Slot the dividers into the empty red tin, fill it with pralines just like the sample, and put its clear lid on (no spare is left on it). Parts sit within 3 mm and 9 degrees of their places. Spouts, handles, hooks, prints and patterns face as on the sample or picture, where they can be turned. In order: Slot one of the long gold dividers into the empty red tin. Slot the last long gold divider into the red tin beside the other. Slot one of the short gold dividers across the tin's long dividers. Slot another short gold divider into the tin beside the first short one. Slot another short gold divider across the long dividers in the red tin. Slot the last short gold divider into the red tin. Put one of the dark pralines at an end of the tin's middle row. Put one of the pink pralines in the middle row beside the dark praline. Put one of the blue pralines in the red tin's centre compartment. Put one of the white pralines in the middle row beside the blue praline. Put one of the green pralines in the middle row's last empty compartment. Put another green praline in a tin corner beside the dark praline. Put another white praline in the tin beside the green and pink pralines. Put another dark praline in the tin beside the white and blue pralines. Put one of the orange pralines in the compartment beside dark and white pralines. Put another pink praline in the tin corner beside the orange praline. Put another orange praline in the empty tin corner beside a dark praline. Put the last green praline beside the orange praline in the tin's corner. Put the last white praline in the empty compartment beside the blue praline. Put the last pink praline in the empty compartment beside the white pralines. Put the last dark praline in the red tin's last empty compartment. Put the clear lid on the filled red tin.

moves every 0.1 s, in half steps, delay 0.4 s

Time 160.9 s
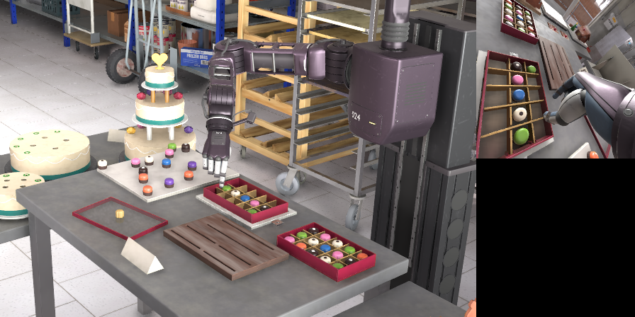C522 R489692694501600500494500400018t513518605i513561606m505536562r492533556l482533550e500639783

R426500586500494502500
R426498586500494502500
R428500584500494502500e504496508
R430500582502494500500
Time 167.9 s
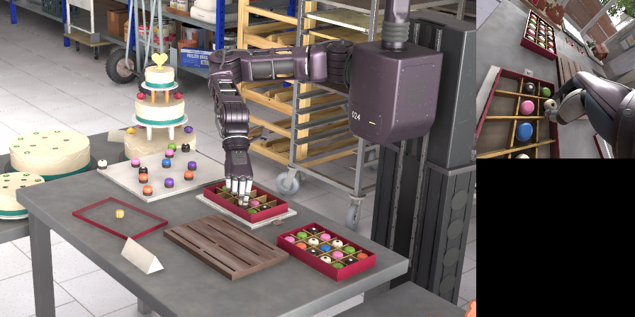C522 R506700675500600500515500401011t513521604i513554606m505536560r492534552l482533548e494644763

Rt499502500i500497499
Rt500501500i500499500
Rt500499500i500501500
Rt501497500i500504500
Rt500496500i500505500
Ri500504500
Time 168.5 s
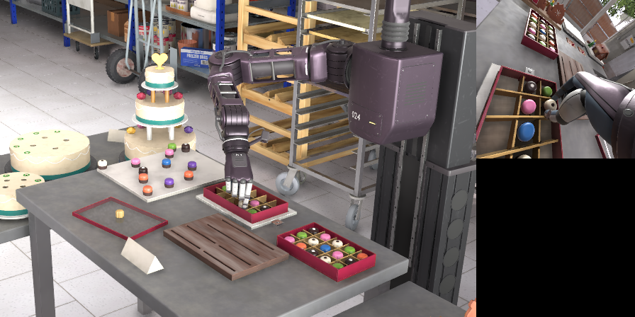C522 R506701675500600500515500401012t512521605i513553606m505536560r492534552l482533548e495644763

Rt500501500i500504500m500500501r500500501l500500501
Rm500500502r500500502
Rt500502500i500501500
R504498500m500500502r500500502l501500501
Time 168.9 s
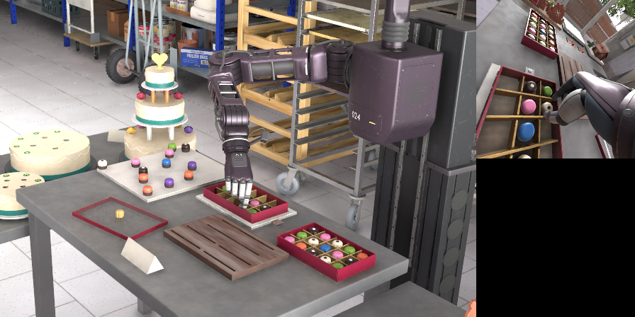C522 R506701675500600500515500401017t512517605i513558606m505536559r492534552l482533548e495644763

R502494500t500498500i500502500
R502480500l500500501
R500466500l500500501
R494464506
R483470515500502500500
R462480532500508500500
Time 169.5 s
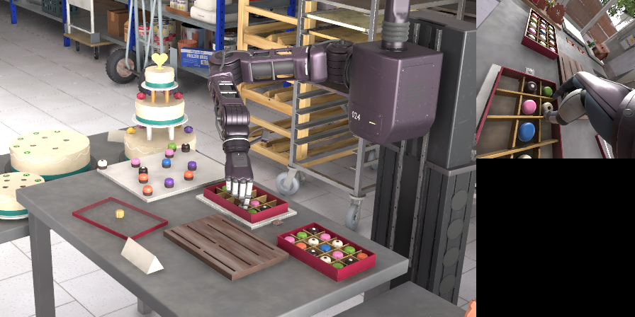C522 R506700675500600500515500401017t513518605i513561606m505536562r492534555l482533549e494643763

R442488547500512500500i500499500
R429496560500516500500e513488555
R419498564500520500500
R417498566500522500500
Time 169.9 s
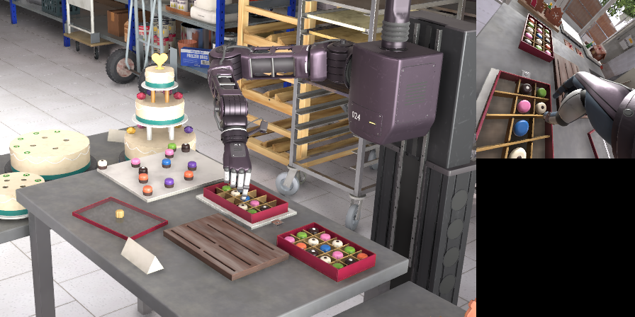C522 R503693677500600500514500401019t513517605i513562606m505536562r492534555l482533550e495640767

R417498568500520500500
R417500568502520500500
R417500566502520500500
R417500566500520500500
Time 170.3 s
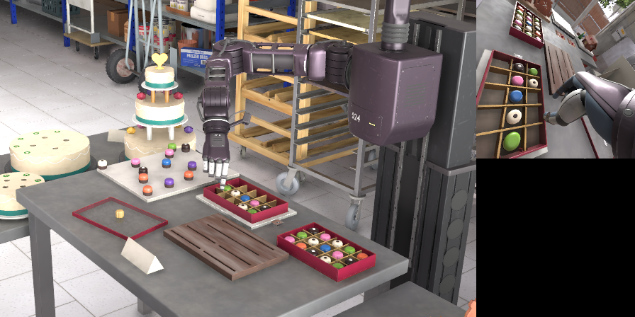C522 R488693689500600500502500400019t513517605i513561606m505536562r492534555l482533550e498639779

R417500566500520502500e511494523
R417500566500520502500
R421498562500520502500
R429500558500518500500
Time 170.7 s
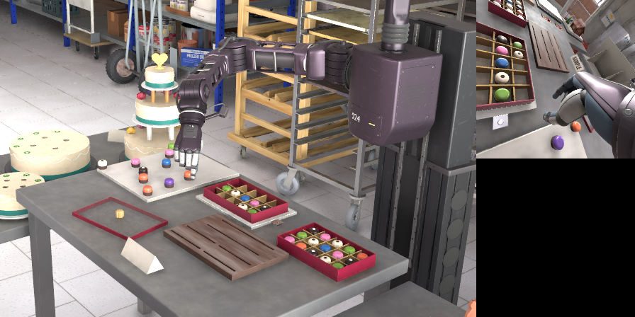C522 R471693703500600500488500401019t513517605i513561606m505536562r492534555l482533550e501639786

R435498551500516500500
R444502545502514500500
R454506536502512502500
R467512528
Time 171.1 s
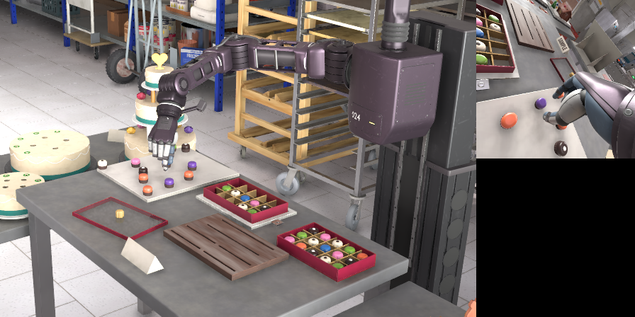C522 R455693717500600499475499403019t513517605i513561606m505536562r492534555l482533550e503639788

R479514517
R490510508
hold
hold
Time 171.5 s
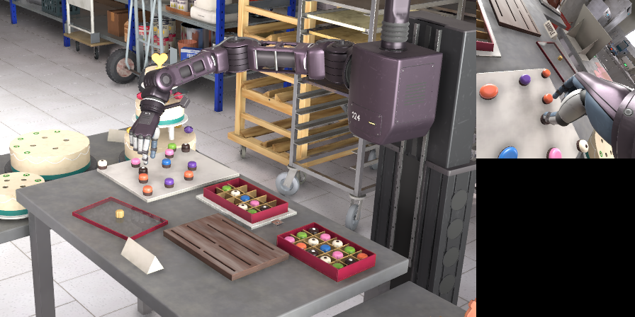C522 R444694726500600500466500406019t513517605i513561606m505536562r492534555l482533550e502641787

R504498498
hold
R502504500
R502514502
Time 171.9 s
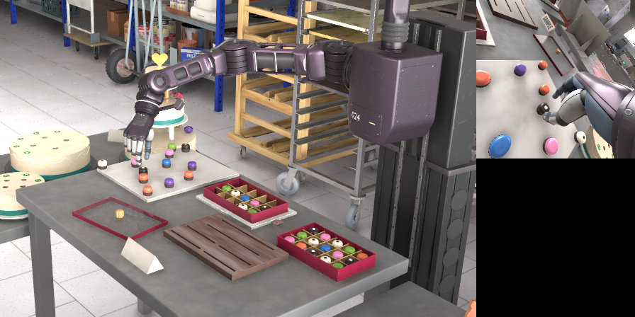C522 R441696727500600500466500406019t513517605i513561606m505536562r492534555l482533550e502641786

R502522500
R502524500
R502520500
R504516500
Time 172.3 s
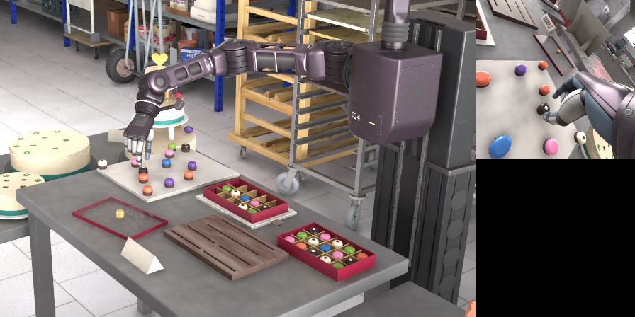C522 R441696727500600500466500406019t513517605i513561606m505536562r492534555l482533550e502642786

R504510498
R502504498500500500500
hold
hold
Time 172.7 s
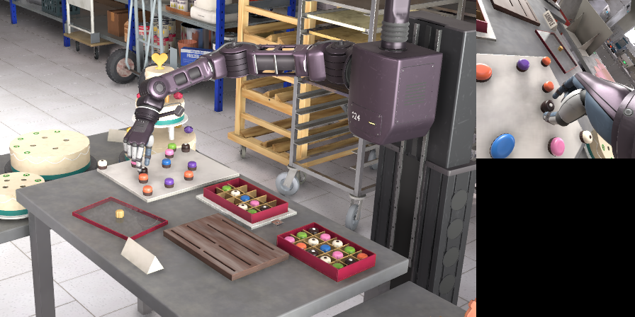C522 R441701728500600500466500406019t513517605i513561606m505536562r492534555l482533550e502644786

Rt500511500i500494500
hold
Rt500505500i500494500
Ri500497499
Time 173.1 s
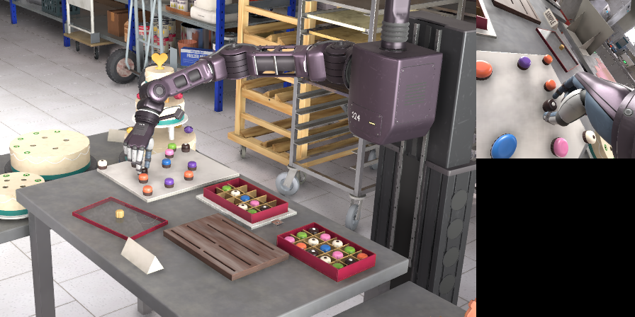C522 R441702728500600500466500406019t513517605i513561606m505536562r492534555l482533550e502644785

Rt500502499i500494499m500500499r500500499l500500499
Ri500496499m500500498r500500498
Rt501505499i500496499l500500498
R504494500m500500498
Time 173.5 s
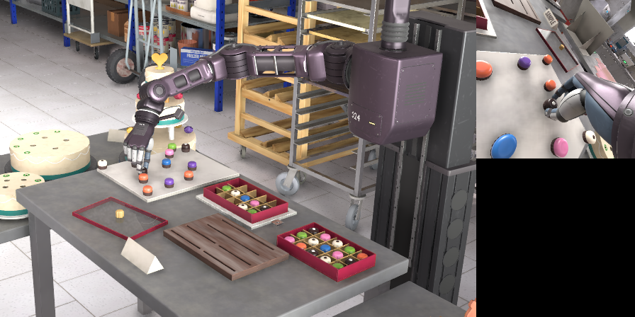C522 R441702728500600500466500406011t512523605i513557606m505536562r492534555l482533550e502644785

R504490500r500500499
R502486500t500504499
R502486498
R502484498
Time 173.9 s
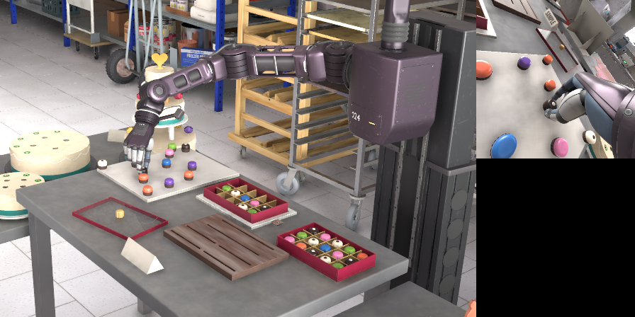C522 R442702728500600500466500406010t513523605i513555605m506536560r492534553l482533548e502644786

R502488500
R502492500
hold
hold
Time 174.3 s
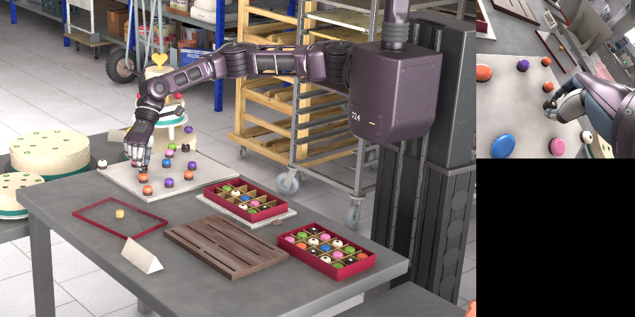C522 R442699727500600500466500406010t512523605i512555605m506536559r492534553l482533548e502643786

hold
R504482498
R506466496e502482506
R517462487500498500500e505480510
R535474476500496500500e505484512
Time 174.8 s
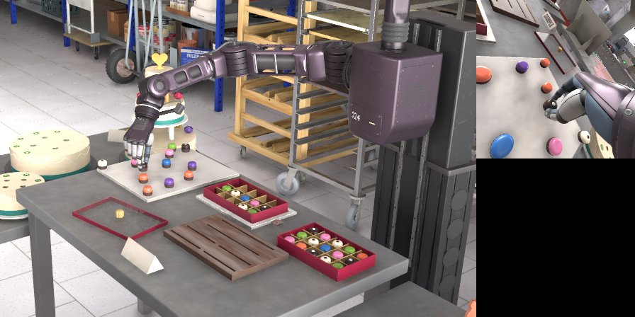C522 R441699728500600500466500406010t512523605i512555605m506536559r492534553l482533548e502643786

R558486457500488500500e505488512
R577492444500482500500
R589496435500478500500
R593496431500476500500
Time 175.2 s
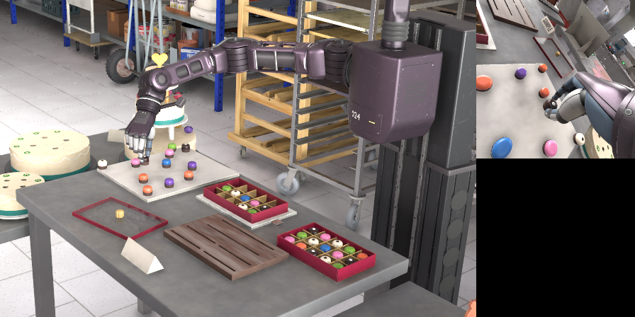C522 R445693725500600500467500406010t512523605i512555605m506536559r492534553l482533548e502640788

R596498427500474498500
R596500427500474498500
R597500429500476500500
R595498429500476500500e484496467
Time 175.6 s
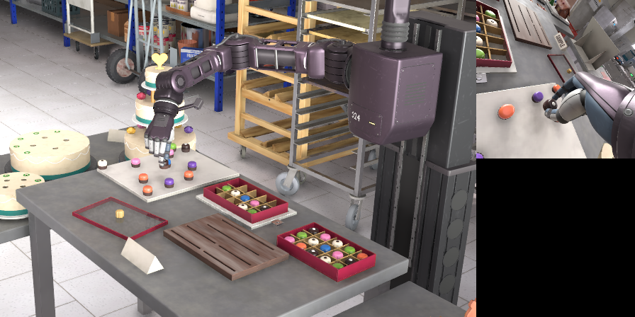C522 R460692713499600500480500402010t512523605i512555605m506536559r492534553l482533548e503639789

R591498433500476500500e484496465
R585500436500478498500e484500461
R575500444498482498500e486502463
R566502453498484500500e488502465
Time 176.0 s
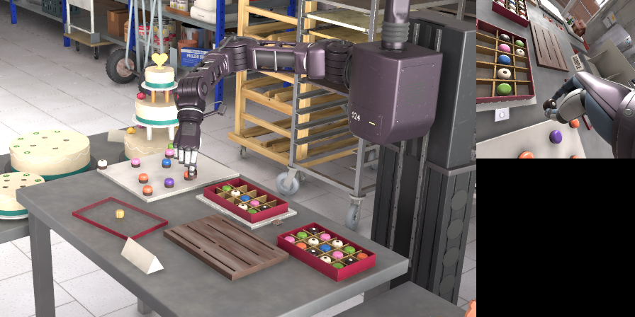C522 R479692699500600500497500400010t512523605i512555605m506536559r492534553l482533548e500639784

R556506461500488500500e490506468
R542512468500492500500e493508472
R527524479e495510480
R513534489500498500500
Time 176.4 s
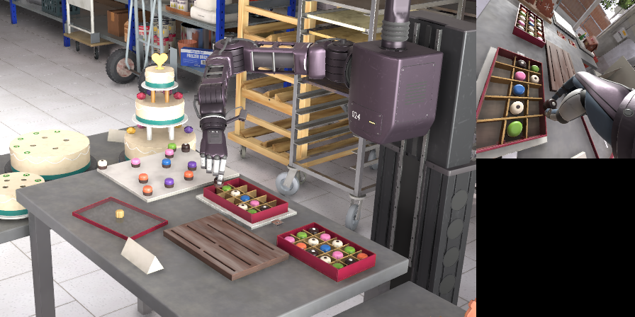C522 R494692688500600500511500401010t512523605i512555605m506536559r492534553l482533548e497639776

R506534498
R504528500
R502518500
hold
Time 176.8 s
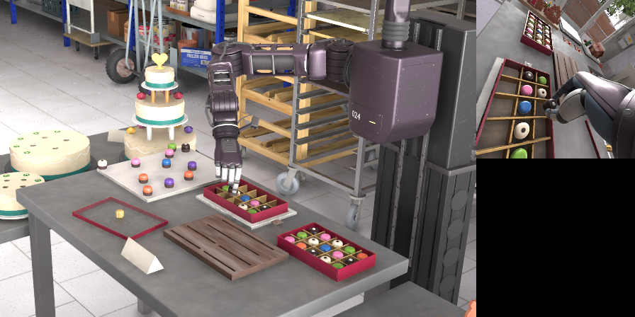C522 R500697683500600500515500401010t512523605i512555605m506536559r492534553l482533548e496641771

hold
hold
Rt499502500i500498500
Rt499500500i500499500
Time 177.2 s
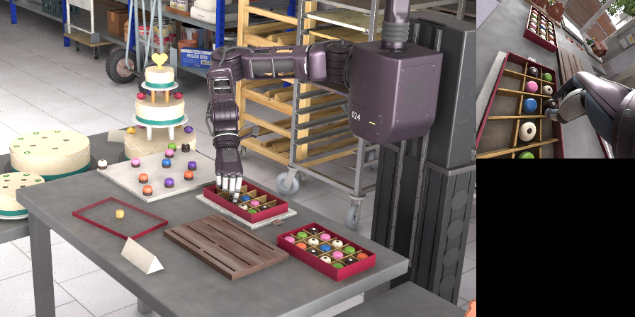C522 R500701683500600500515500401010t512523605i512555605m506536559r492534553l482533548e496643770

Rt500498500i500502500
Rt501496500i500504500
hold
Rm500500501
Rm500500502r500500501l500500501
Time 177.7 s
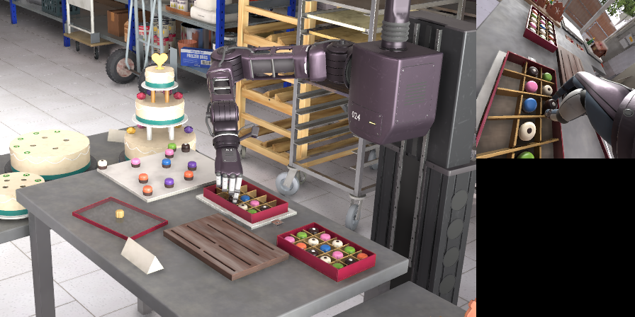C522 R500701683500600500515500401011t512522605i512556606m506536559r492534553l482533548e496643770

Rr500500502
Rm500500502
Rl500500501
R502498500r500500501
R502496500
R502486498t500498500i500501500
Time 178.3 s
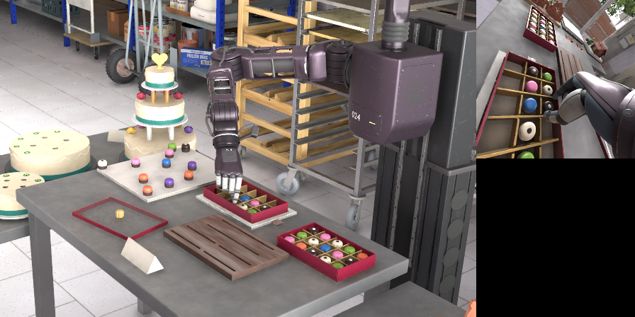C522 R500701683500600500515500401016t513519605i512560606m506536562r492534555l482533549e496643770

R504472498
R500464504
R493468514
R479476529
R464486550500504500500
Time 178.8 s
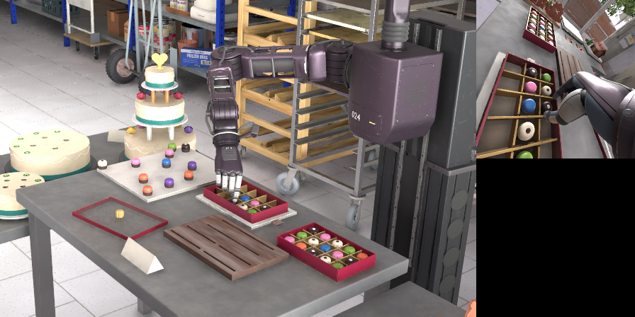C522 R500698683500600500515500401018t512518605i512561606m506536562r492534555l482533550e496642771

R451492569500506500500
R444496581500508500500
R440498585500506500500
R440500583500506500500e529492559
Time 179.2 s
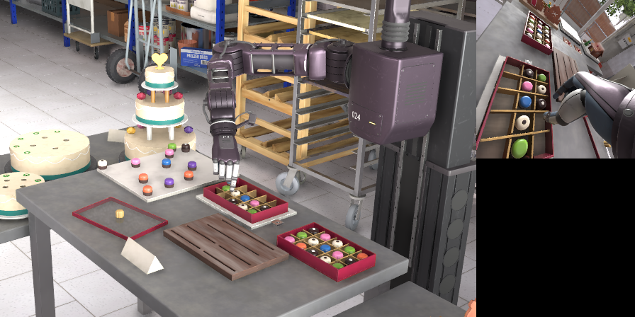C522 R496693689500600500514500401019t512517605i512561606m506536562r492534555l482533550e497639777

R444500577502506500500
R448500571502506500500
R455500562502506500500
R463504554500506502500
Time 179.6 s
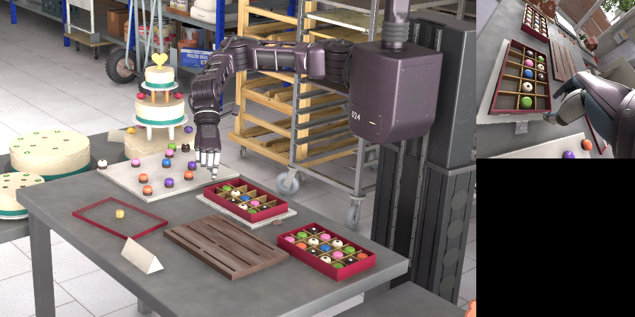C522 R484693705500600499509499400019t512517605i512561606m506536562r492534555l482533550e503639789

R472508541
R479514529
R487514515
hold
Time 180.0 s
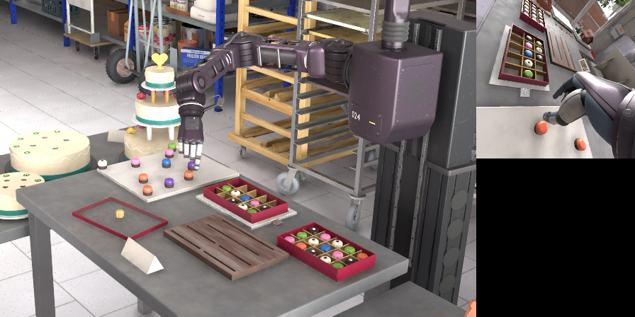C522 R475693718500600500505500400019t512517605i512561606m506536562r492534555l482533550e507639796

R500502500
hold
hold
R502508500
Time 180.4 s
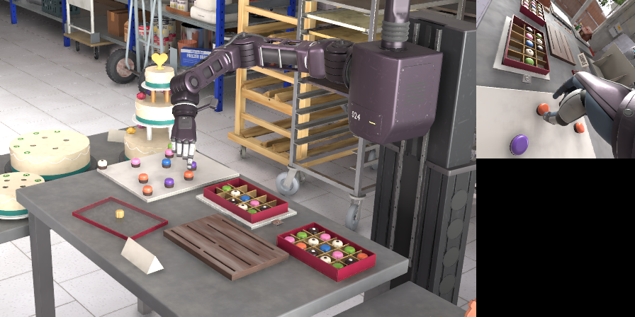C522 R471696723500600500505500400019t512517605i512561606m506536562r492534555l482533550e508639797

R502518500
R502526500
R502526500
R502522500
R502514500
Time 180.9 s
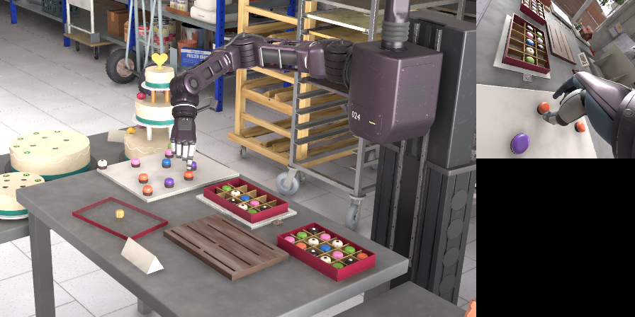C522 R471697723500600500505500400019t512517605i512561606m506536562r492534555l482533550e508640797

hold
R502502498
hold
Rt500506500i500493500
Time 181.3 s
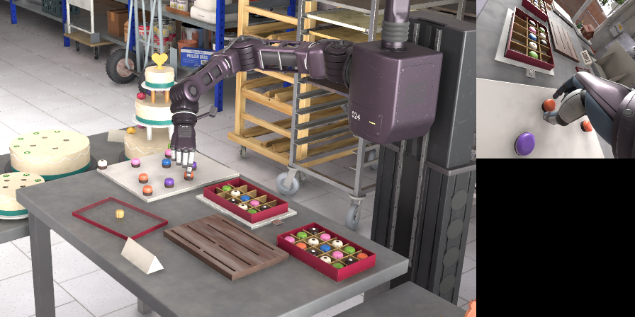C522 R471702723500600500505500400019t512517605i512561606m506536562r492534555l482533550e508642796

hold
R502498500t500506500i500493500
Rt500505500i500494500
Rt501503499i501494499
Rt500503499m500500499r500500499l501500499
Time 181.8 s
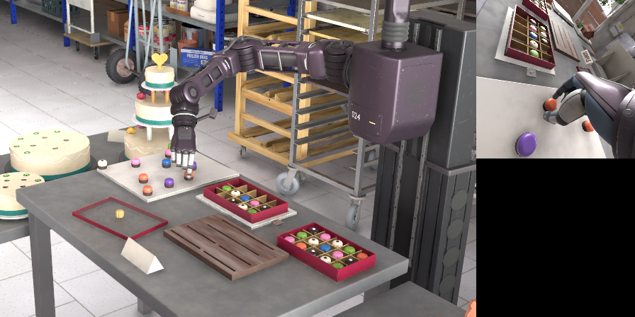C522 R471702723500600500505500400013t512521605i512557606m506536562r492534555l482533550e508642796

R502498498m500500498r500500498
R502494498i500497499l501500498
R502490498m500500498
R502488500
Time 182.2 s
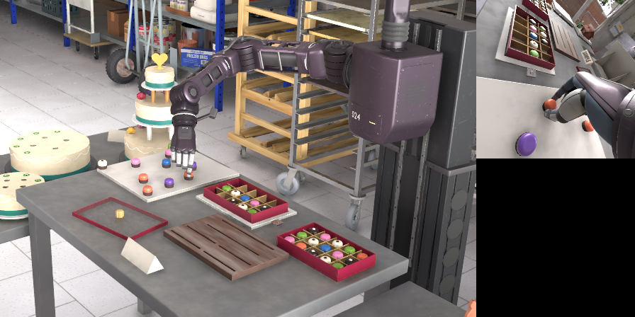C522 R471702723500600500505500400011t513521605i513554606m506536562r492534555l482533549e508642796

R502488500
R502486500
R502488498
R502492498
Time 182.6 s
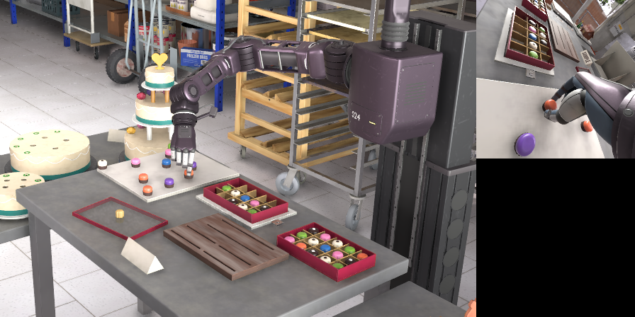C522 R471701723500600500505500400011t512521605i513554606m506536560r492534553l483533548e508641796

hold
hold
hold
R502482498
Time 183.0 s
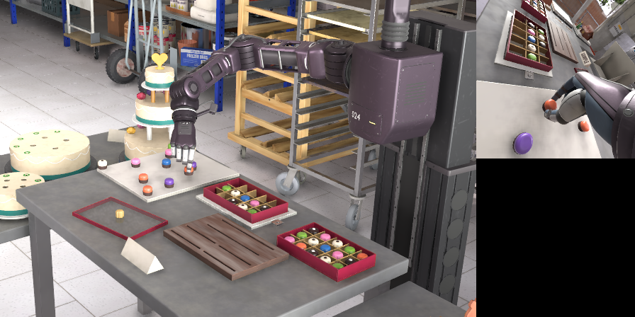C522 R471699723500600500505500400011t512522605i513554606m506536559r492534553l483533548e508641797

R506466496
R515462481
R526474465502498498500
R543486438500494498500e483490477
R556494419500492500500
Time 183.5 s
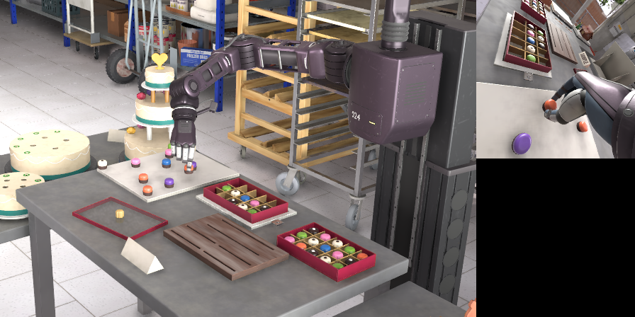C522 R472695723500600500505500400011t512522605i513554606m506536559r492534553l483533548e508640797

R564496411500492500500
R564498413500492500500
R558500421500492500500
R551502431500492500500
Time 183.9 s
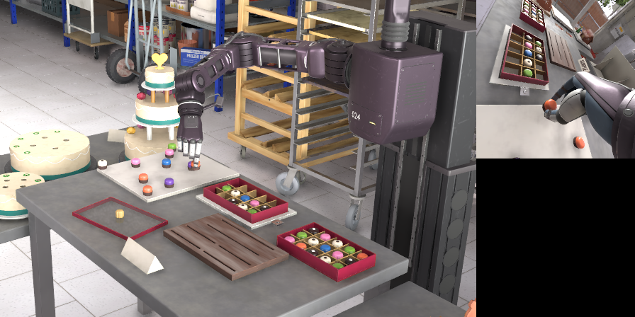C522 R479692712500600500508500400011t512522605i513554606m506536559r492534553l483533548e505638793

R543506444
R534512456
R523524471498498500500e491504474
R511532485e495506484
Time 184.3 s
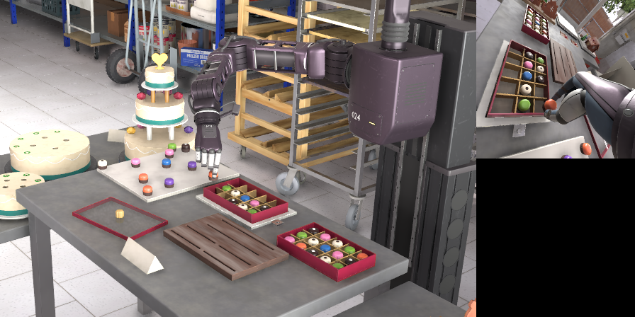C522 R490692696500600501513501401011t512522605i513554606m506536559r492534553l483533548e500639782

R506534496e500514494
R502528500
R502518500
hold
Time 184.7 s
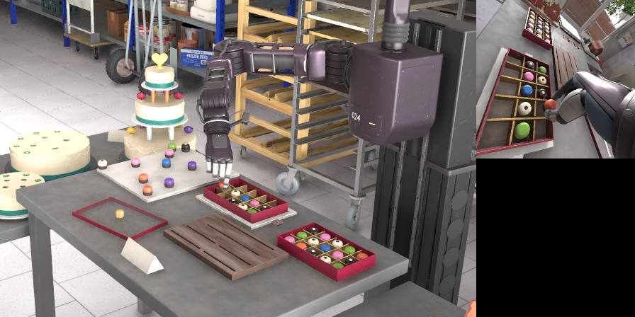C522 R495697690500600500515500401011t512522605i513554606m506536559r492534553l483533548e497640777

hold
hold
R502500498
Rt501503499i501498499r500501499
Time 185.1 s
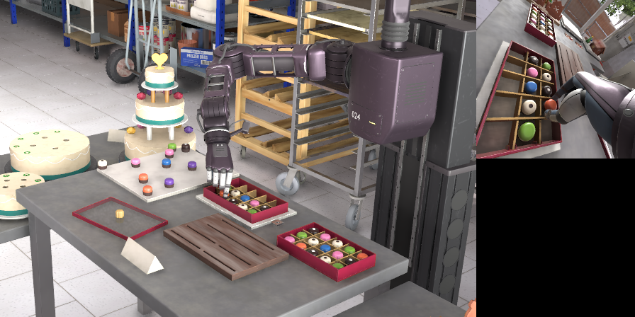C522 R495701690500600500515500401011t512522605i513554606m506536559r492534553l483533548e498642776

Rt500501500i500499500r500500499
Rt500499500i500501500r500500501
Rt500496500i500503500r500500501
Rt500495500i500505500
hold
Rt500499500i500504500m500500501r500500501l500500501
Rt500502500m500500502
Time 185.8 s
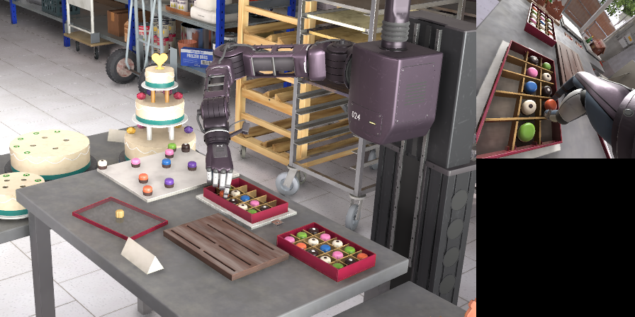C522 R495701690500600500515500401012t513521605i513555606m506536559r492534553l483533547e498642776

Rt500502500
R502498500i500500499m500500502r500500501l500500501
R502494500t500499500i500501500l500500501
R502478500l500500501
